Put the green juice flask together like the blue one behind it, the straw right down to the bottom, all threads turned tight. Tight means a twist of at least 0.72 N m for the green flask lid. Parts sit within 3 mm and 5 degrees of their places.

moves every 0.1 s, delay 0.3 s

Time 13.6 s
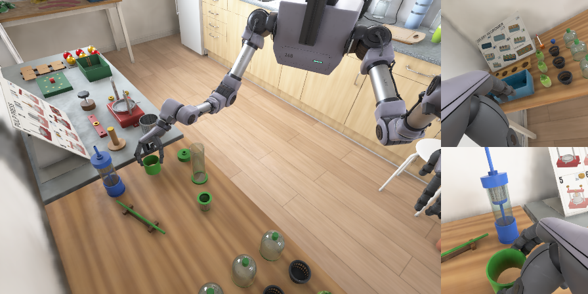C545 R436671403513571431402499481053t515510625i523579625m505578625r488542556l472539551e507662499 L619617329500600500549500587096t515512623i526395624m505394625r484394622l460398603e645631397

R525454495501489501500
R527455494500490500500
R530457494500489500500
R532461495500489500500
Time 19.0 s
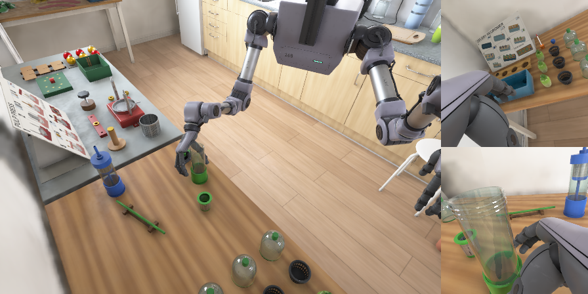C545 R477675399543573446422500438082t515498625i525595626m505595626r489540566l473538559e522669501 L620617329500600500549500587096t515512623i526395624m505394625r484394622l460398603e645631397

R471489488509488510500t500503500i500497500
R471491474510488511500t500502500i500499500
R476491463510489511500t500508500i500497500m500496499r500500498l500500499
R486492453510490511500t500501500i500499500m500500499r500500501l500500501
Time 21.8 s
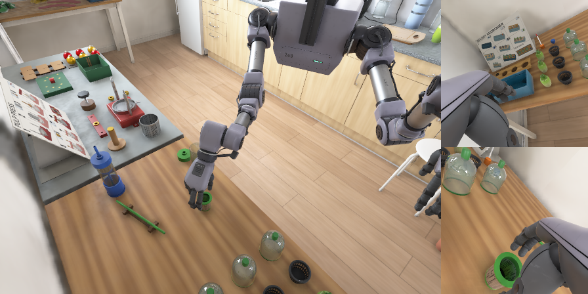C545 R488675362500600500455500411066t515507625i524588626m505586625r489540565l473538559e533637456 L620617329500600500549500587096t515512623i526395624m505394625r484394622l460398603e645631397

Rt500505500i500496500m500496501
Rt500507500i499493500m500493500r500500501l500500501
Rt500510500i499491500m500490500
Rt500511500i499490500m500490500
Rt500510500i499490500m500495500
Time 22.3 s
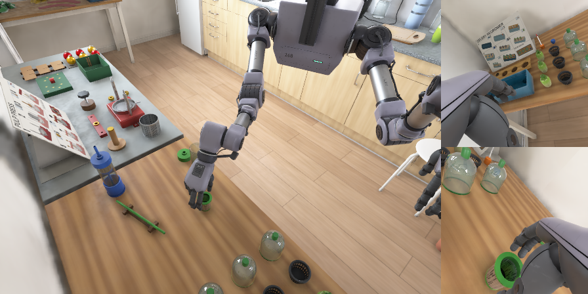C545 R488675362500600500455500411059t515510624i524585626m505583626r489540566l473537560e533637456 L619617329500600500549500587096t515512623i526395624m505394625r484394622l460398603e645631397

Rt500500499i500499499m500499499
Rt501503499i500499499m500498499r500500498l500500498
Ri500500499r500500497
Rt501506500i500498500m500497500r500500497l500500497
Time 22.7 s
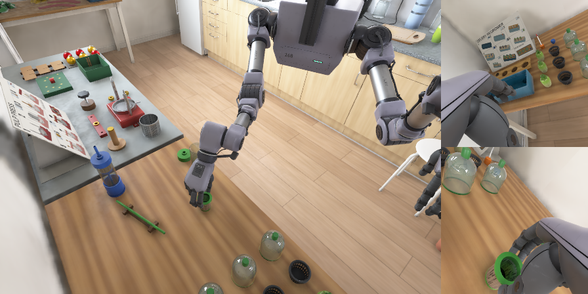C545 R488675362500600500455500411044t515517625i523576626m505575626r489540566l473537560e533637456 L619617329500600500549500587096t515512623i526395624m505394625r484394622l460398603e645631397

Ri500497500r500500497
hold
Rt500504499m500497499r500501498l500501498
R500499500t500504499i500497500m500497499
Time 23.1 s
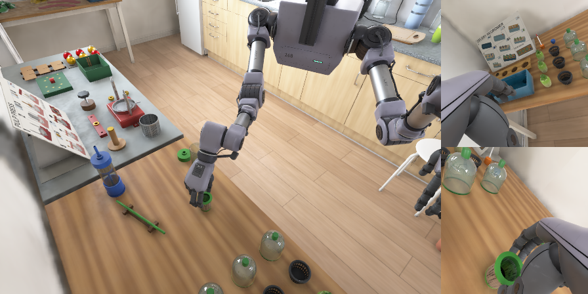C545 R488675362500600500455500411045t515517624i523577625m505574626r489540563l473538557e533637456 L619617329500600500549500587096t515512623i526395624m505394625r484394622l460398603e645631397

R500495500
R499489501
R498476503
R497464505501499500500
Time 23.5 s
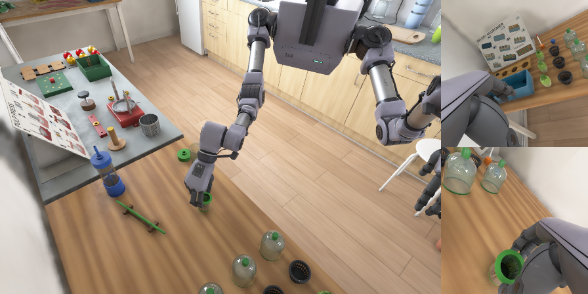C545 R488675362500600500455500411041t515518624i523576625m505572625r489541561l473538555e533637456 L620617329500600500549500587096t515512623i526395624m505394625r484394622l460398603e645631397

R495454508501498500500
R492448512500498500500
R491447515500498500500
R491446516501497500500
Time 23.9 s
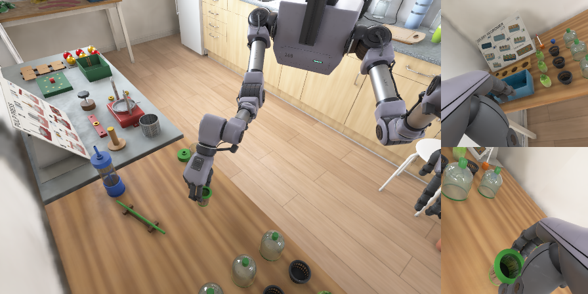C545 R487664364500600500456500410040t515518624i523576625m505572625r489541561l473538555e533635455 L620617329500600500549500587096t515512623i526395624m505394625r484394622l460398603e645631397

R491446516501497500500
R491447517500497500500
R491449517
R492452516500498500500
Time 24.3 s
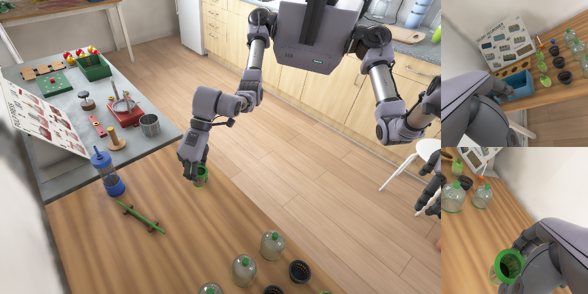C545 R484642370500600500459500409040t515518624i523576625m505572625r489541561l473538555e529630453 L620617329500600500549500587096t515512623i526395624m505394625r484394622l460398603e645631397

R494464512
R496476508500498500500
R499489504501499499500
hold
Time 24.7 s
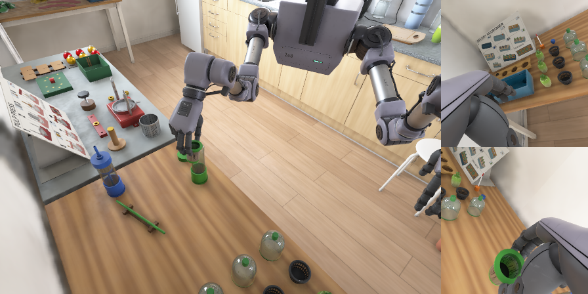C545 R480622377500600499462499408040t515518624i523576625m505572625r488541561l473538555e524623451 L619617329500600500549500587096t515512623i526395624m505394625r484394622l460398603e645631397

hold
Rt499504500
R499500500 B499499501
B492494504
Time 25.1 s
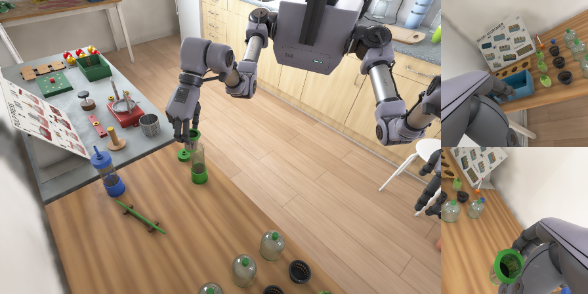C545 R480618378500600500463500407040t515518624i523576625m505572625r488541561l473538555e523621451 L620617329500600500549500587096t515512623i526395624m505394625r484394622l460398603e645631397

B480484511
B470476517
B466472520
B471477516
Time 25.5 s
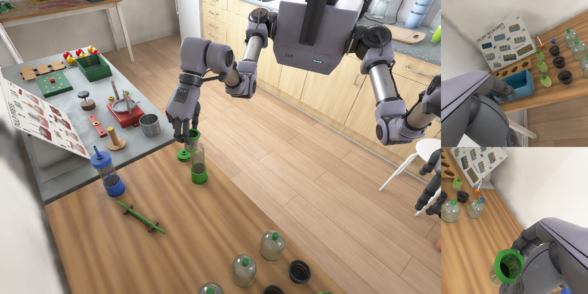C545 R480617379500600500463500407040t514519624i523576625m505572625r488541561l473538555e522621454 L620616330500600500548500588096t515512623i526395624m505394625r484394622l460398603e646631402

B483487509
hold
hold
hold
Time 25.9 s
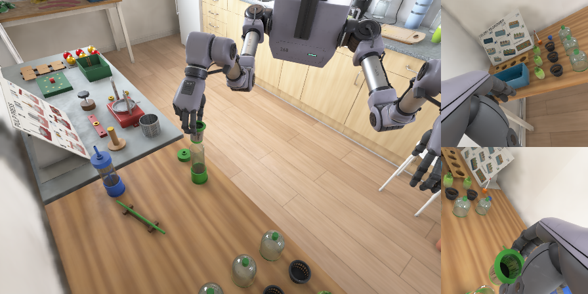C545 R484618390500600500468501405040t514519624i523576625m505572625r489541561l473538555e523621465 L626617349500600500544500590096t515512623i526395624m505394625r484394622l460398603e648631419

hold
Rt502504500
hold
hold
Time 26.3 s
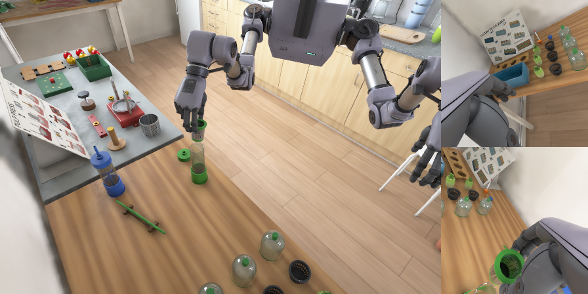C545 R484618390500600500468500405040t514519624i523576625m505572625r488541561l473538555e523621465 L627617348500600500544500590096t515512623i526395624m505394625r484394622l460398603e648631419

R498506502501500498500
R495513505502499497500
R492523509503498494500
R491528511504498493500t499503500
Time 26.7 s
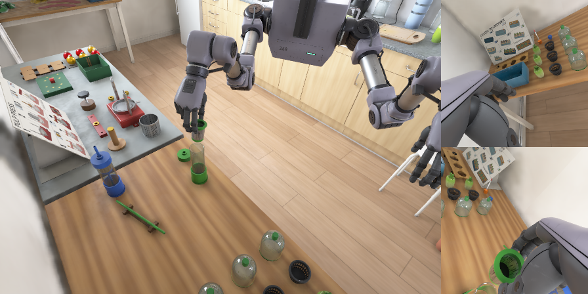C545 R484618390501600500468500405040t516519625i523576625m505572625r489541561l473538555e522621465 L627617348500600500544500590096t515512623i526395624m505394625r484394622l460398603e648631419

R492527510504498493500
R495519507503499495500
R497510503
hold
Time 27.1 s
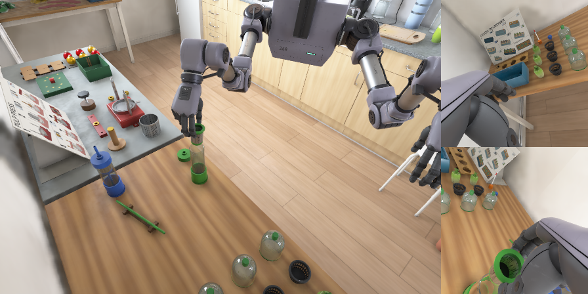C545 R481627394509599505471507405040t515518625i523576625m505572625r489541561l473538555e518626468 L627617348500600500544500590096t515512623i526395624m505394625r484394622l460398603e648631419

hold
hold
R500502500501500499500t501504499
R500504499
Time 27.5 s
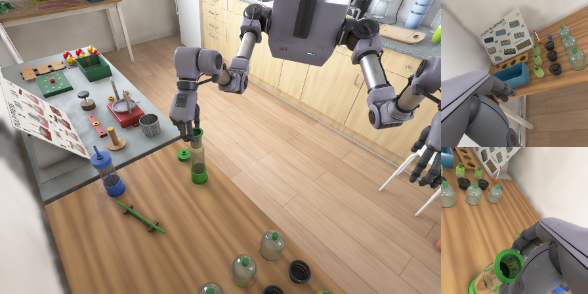C545 R480631395512599507471510405040t514518625i523576625m505572625r489541561l473538555e516627469 L627617348500600500544500590096t515512623i526395624m505394625r484394622l460398603e648631419

R499508499501500499500
R499512499
R500518500501500500500
R500522500
R500523500
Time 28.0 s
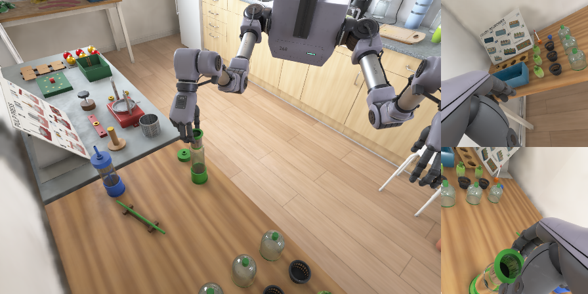C545 R480633395513599508472512405040t515519624i523576625m505572625r488541561l473538555e516628470 L627617348500600500544500590096t515512623i526395624m505394625r484394622l460398603e648631419

R500521500
R500514501
R500509500t500503500
Rt500501500i500499500m500500501
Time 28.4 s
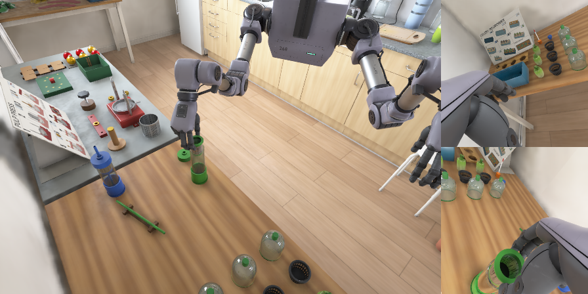C545 R480642395513599509472513405040t515519624i523576625m505572625r489541561l473538555e517632472 L627617348500600500544500590096t515512623i526395624m505394625r484394622l460398603e648631419

Rt500499500i500501500m500502501
R501505502i500502500m500504502
Rt500499500i500502500
Rt500499500i500502500m500505502
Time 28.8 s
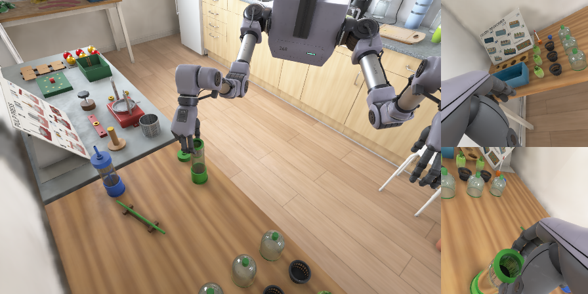C545 R480644394513599508472511405038t515519624i523575625m505569623r489541561l473538555e518633472 L627617348500600500544500590096t515512623i526395624m505394625r484394622l460398603e648631419

Rt500497500i500504500m500508502
Rt500493500i501507500m500515502r500500502l500500501
Rt500491500i501509500m500522503r500499503l500499503
Rt500491500i501509500m500519501r500499504l500499504
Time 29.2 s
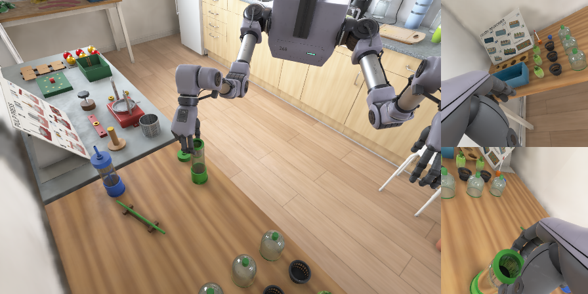C545 R480644394512599508472511405042t515517624i523577625m505569623r489541561l473538555e518633472 L627617348500600500544500590096t515512623i526395624m505394625r484394622l460398603e648631419

Ri500505500m500506500
Rm500499500r500500502
Rm500497500l500500501
R500501500m500498500
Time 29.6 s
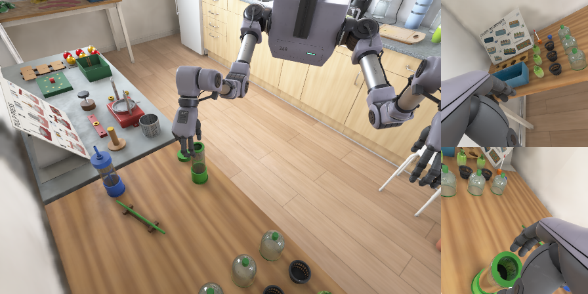C545 R480646395513599509472512405068t515507624i524588625m505592625r489540564l473537558e518634473 L627617348500600500544500590096t515512623i526395624m505394625r484394622l460398603e648631419

R500502500
R500503500
R500503500
hold
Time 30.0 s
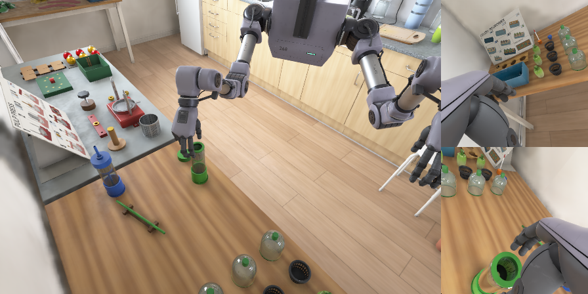C545 R480646395513599509472512405069t515505624i524589625m505589625r489540566l473537559e518634473 L627617348500600500544500590096t515512623i526395624m505394625r484394622l460398603e648631419

R500501500
R500501500t500502500i500499500m500498500
Rt500505500i500495500m500495500
Rt500504500i500498500m500498500l500500499
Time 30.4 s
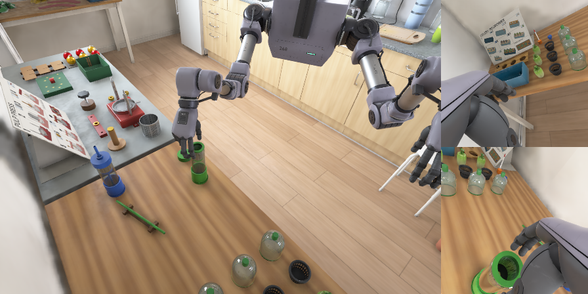C545 R480646395513599509472512405069t515505624i524589625m505589625r489540566l473537560e518634473 L627617348500600500544500590096t515512623i526395624m505394625r484394622l460398603e648631419

Rt500501500m500499500l500501500
Ri500500499l500500501
Rt500504500i500497500m500497500r500500499l500500499
Rt500501500i500499500m500499500r500500501l500499500
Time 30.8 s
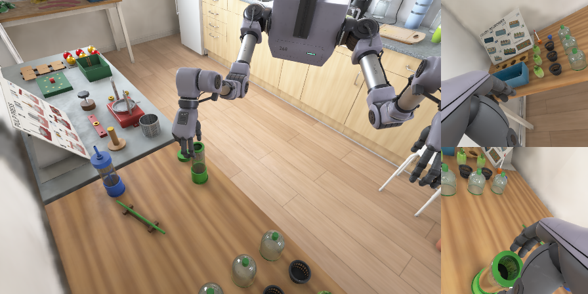C545 R480647395513599509472512405059t515510624i524584625m505584625r489540565l473538559e518634473 L627617348500600500544500590096t515512623i526395624m505394625r484394622l460398603e648631419

Rt500503500i500498501m500498500r500500501
Rt500499500i500499500m500500499l500500501
R500499500t500497500i500501500m500502500
R498495500t500494500i500505500m500505500
R495490500499499500500t500498500i500502500m500501500
R486486503498498501500t500497500i500503500m500503500
R477488507497498502500t500494500i501505500m500506500
R471502515496497502500t500492500i501507500m500508500
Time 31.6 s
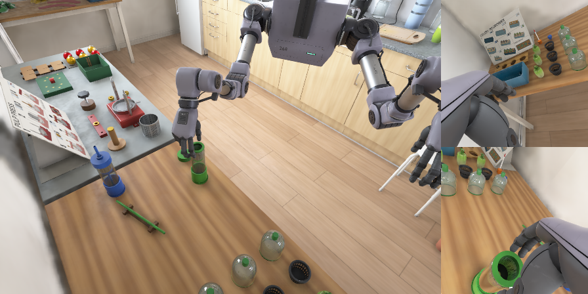C545 R480646395513599509472512405065t515507625i524587626m505587625r489540566l473537560e517633473 L627617348500600500544500590096t515512623i526395624m505394625r484394622l460398603e648631419

R469518523496495503500
R477532530496493503500
R484540534497492504500i500501500
R492544535498492503500
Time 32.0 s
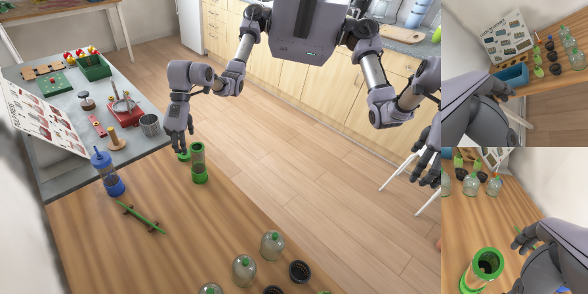C545 R470644399510599505475507403077t515501625i525592626m505593625r489540566l473537560e509636478 L627617348500600500544500590096t515512623i526395624m505394625r484394622l460398603e648631419

R496545534499492503500
R499544532499492503500
R500540528499492503500
R501533521499494502500
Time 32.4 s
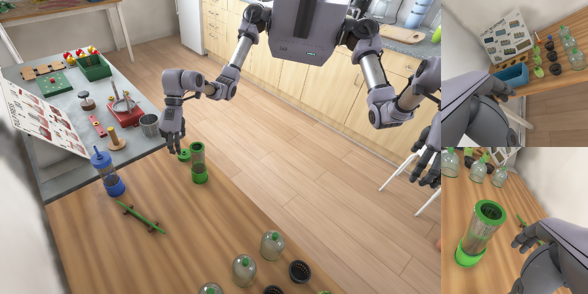C545 R464660412505600501486502401081t515499624i525594626m505594625r489540566l473537560e506652494 L627617348500600500544500590096t515512623i526395624m505394625r484394622l460398603e648631419

R501522513499496501500
R500510506
R500504502500499500500
R500500500
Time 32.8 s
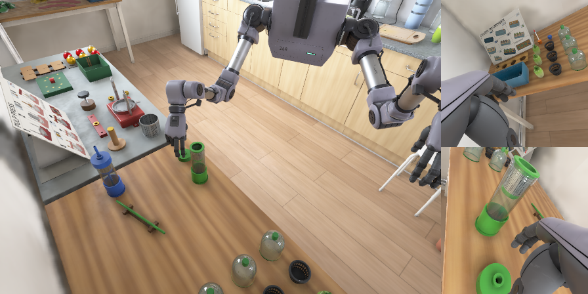C545 R464675423501600500496500400081t515499624i525594626m505594625r489540566l473537560e506660506 L627617349500600500544500590096t515512623i526395624m505394625r484394622l460398603e648631419

hold
R500500500
R500503500
R500506499
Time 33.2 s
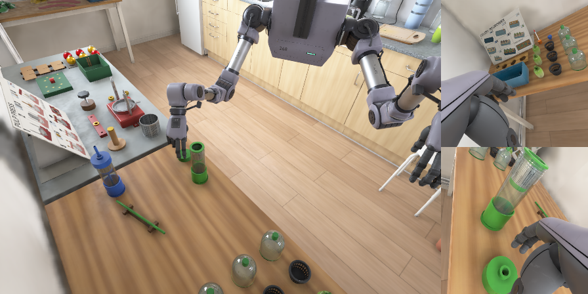C545 R464677424501600500497500400081t515499624i525594626m505594625r489540566l473537560e506661507 L627617348500600500544500590096t515512623i526395624m505394625r484394622l460398603e648631419

R500512499
R500516500500500501500t500501500i500499500m500498500
R500517501i500499500m500499500
R500515501t500507501i500497500m500496500r500500499l500500499
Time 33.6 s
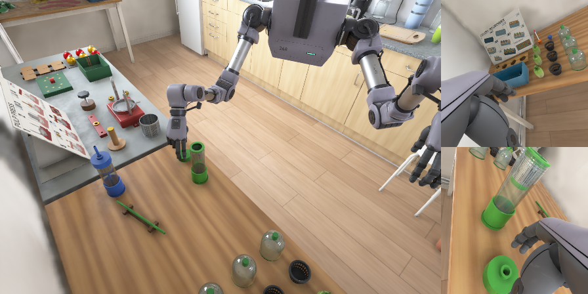C545 R464679423501600500497500400081t515499624i525594626m505594625r489540566l473537560e506661508 L627617348500600500544500590096t515512623i526395624m505394625r484394622l460398603e648631419

R500510500t500501500i500499500m500498500
R500506500t500501500
Rt501508500i500495500m500495500r500500499l500500499
Rt500499500i500499500m500500501r500500501l500500501
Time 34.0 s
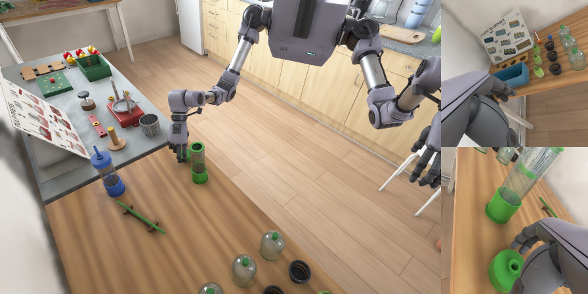C545 R464685424500600500497500400074t515503625i525592626m505591625r489540566l473537559e508662509 L627617348500600500544500590096t515512623i526395624m505394625r484394622l460398603e648631419

Rt500501500i500499500m500498500r500500501l500500501
R500500500t500508500i500495500m500494499r500500499l500500499
Rt500501500i500497500m500497500r500500501l500501500
Rt500502499i500495500m500495500r500500501l500500501
Rt500503499i500496500m500495500r500500501l500500501
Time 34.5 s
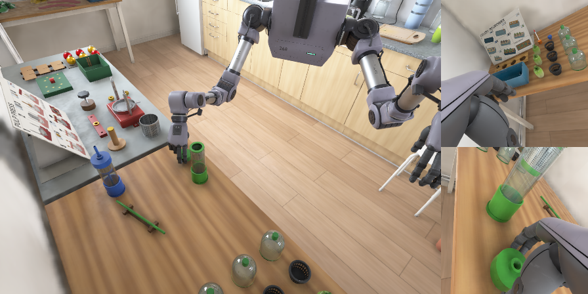C545 R464686424500600500497500400070t515504625i524590626m505589625r489540566l473537560e508663509 L627617348500600500544500590096t515512623i526395624m505394625r484394622l460398603e648631419

Rt500508500i500496500m500495500
Rt500505500i500496500m500495500
Rt500499500i500495500m500500501
Rt500506500i500497500m500497500r500500499l500500499
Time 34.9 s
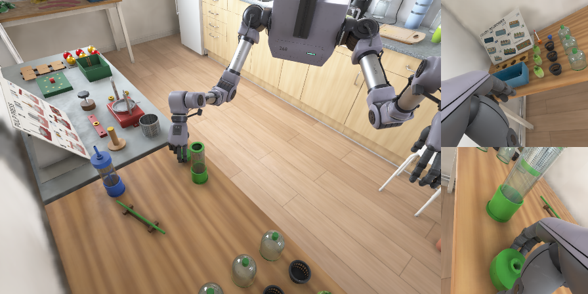C545 R464686424500600500497500400058t515510624i524583626m505582625r489540567l473538560e508663509 L627617348500600500544500590096t515512623i526395624m505394625r484394622l460398603e648631419

Rt501516498i500495499m500494498r500500497l500500497
Rt502524496i499492499m500490497
Ri499490499r500500497l500500497
Rt501522497i499487499m500487498r500500497
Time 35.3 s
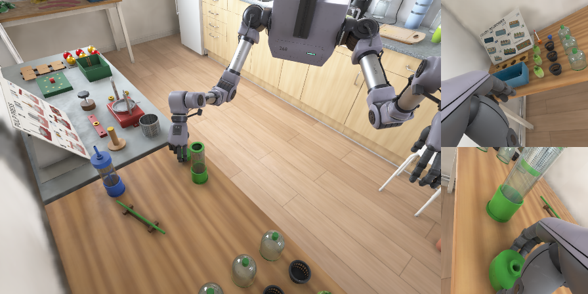C545 R464686424500600500497500400054t515512625i524582625m505580626r489540565l473538558e508663509 L627617348500600500544500590096t515512623i526395624m505394625r484394622l460398603e648631419

Rr500500497l500500498
Rr500500497l500500498
hold
Rt502523496i499489499m500489497r500501497l500501498
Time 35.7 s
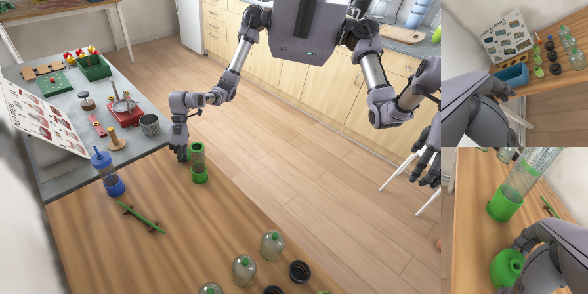C545 R464686424500600500497500400053t515513624i524581625m505580625r489540561l473538555e508663509 L627617348500600500544500590096t515512623i526395624m505394625r484394622l460398603e648631419

hold
Lr500502500
Rr500501498l500501498 Lr502520501l502508504
Lr504551487l508536505
Lr505561457l512560485
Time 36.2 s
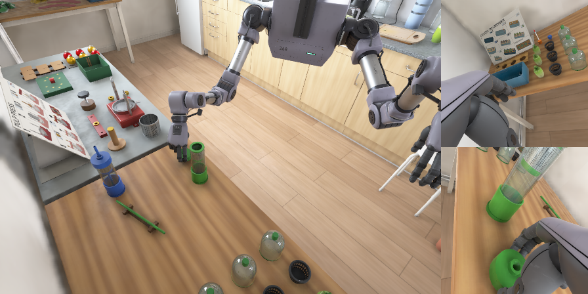C545 R464686424500600500497500400053t514513624i524581625m505580625r488541558l473539553e508663509 L627617348500600500544500590096t515512623i526395624m505394625r484394622l460398603e648631419

Lr502539448l510551457
Lr500512463l504524456
Lr500502488l500504475
Lr500500495l500499491
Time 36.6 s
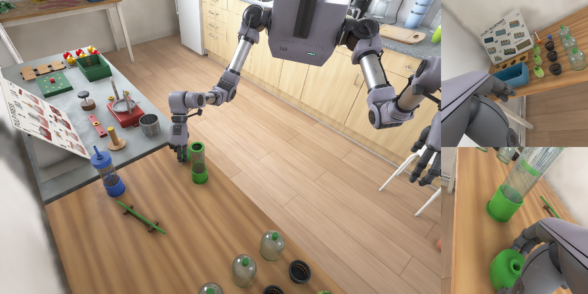C545 R464686424500600500497500400053t514513624i524581626m505580625r488542556l472539551e508663509 L627617348500600500544500590096t515512623i526395624m505394625r489456592l471452598e648631419

L499500500t500499501i500501501m500502500l500499496
R500496499 L493502501501501502500t500495501i500505501m500505500
R500490499 L484505503502501504500t500492501i499508501m500508500
R499478497501501500500 L471510505504502507500t500492501i499508500m500505500
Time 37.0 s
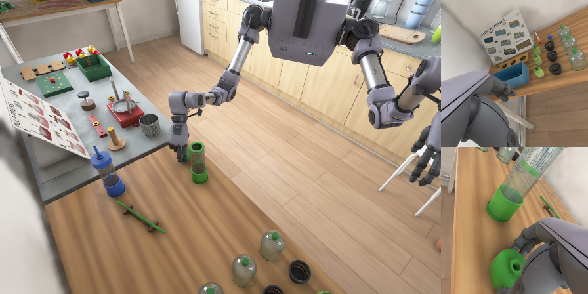C545 R464686424500600500497500400053t514513624i524581626m505580625r488542556l472539551e508663509 L627617348500600500544500590096t515512623i526395624m505394625r489460568l473463561e648631419

R499466494 L460514507506503510500t500494500m500505500
R499455489500501501500 L452517509507504513500t500498500i500497498m500501500
R500450487500502501500 L449517510508504514500t500486501i500498500m500508500r500500498l500500499
R501448486 L449517510508503513500t500499500i500500499m500501500r500500499
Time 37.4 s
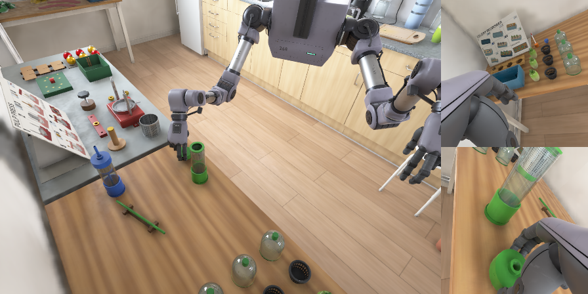C545 R464680423500600501496501400053t514513624i524581626m505580625r488542556l472539551e507660506 L618619350493600504546499589084t515503624i525406627m505401625r489460566l473462560e643634420

R502448483500502500500 L448517510508503513500t500496500i500502500m500502500
R505449480 L447518511508504514500t500506499m500499500r500500501
R511454478 L449518511508504514500l500500501
R519459473t503523496r500501500l500501500 L448519511508503514500
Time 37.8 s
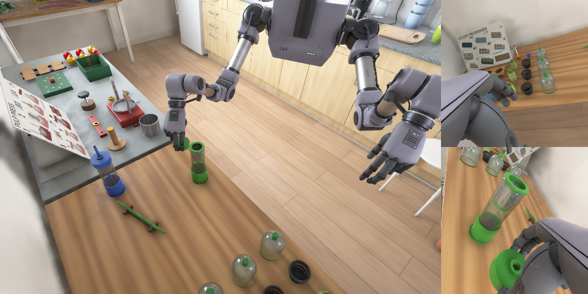C545 R464659418499600500494500400053t514513624i524581626m505580625r488542556l472539551e505651494 L597626355476596516550498586076t515496625i525405626m505406625r489460565l473462559e634638423

R525469470499499500500 L448518511508502514500
R529484469499498499500 L449517511508502514500
R531495469500497499500 L449518512508503514500
R525503476 L449518512508503514500
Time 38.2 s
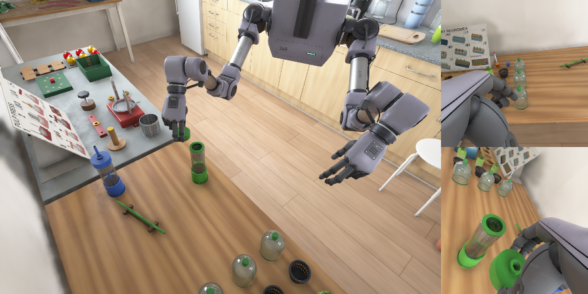C545 R469641408499600500493500400053t515513624i524581626m505580625r488543556l472540551e510640480 L574633360459587528555499584080t515500624i525405626m505406625r489460566l473462560e624643428

R518505484500499500500 L448518513509502514500
R509505492 L447519514509502514500
L448519514508501513500
L449518514508501513500
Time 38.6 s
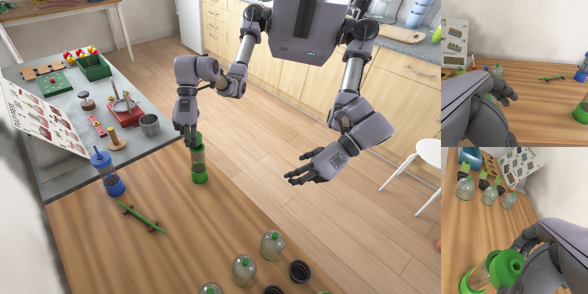C545 R480639397500600500496500400053t515513624i524581626m505580625r488543556l472540551e518636474 L553640365445573540558500581080t515501624i525405626m505406625r489460566l473462560e615646434

L448518515509501513500
L448517516509501513500
L449516516509500513500
L449517518509500513500
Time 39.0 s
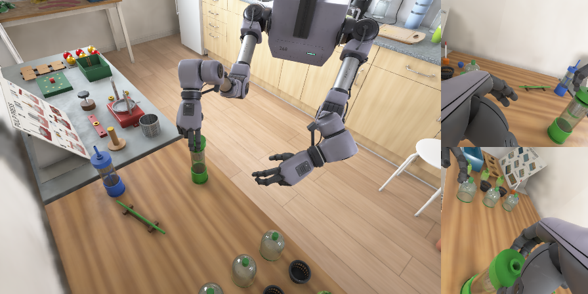C545 R482640395499600500496500400053t515513624i524581626m505580625r488543556l472540551e519636474 L531647372434556550560500580080t515501624i525405626m505406625r489460566l473462560e606647440

L450517519509500513500
L452515520509499512500
L456514520508499510500
L467510517506499507500
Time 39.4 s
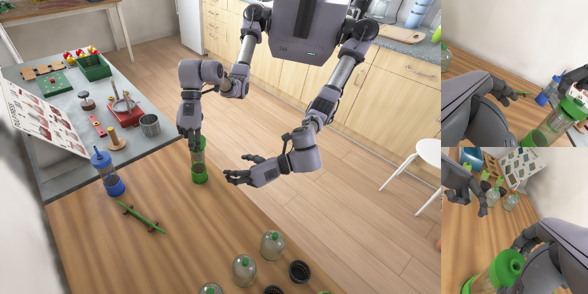C545 R482640395500600500497500400053t515513624i524581626m505580625r488543556l472540551e519636474 L509653379426536557561501579080t515501624i525405626m505406625r489460566l473462560e597644443

L478507511504499505500
L490503505502499503500
L496501501
hold
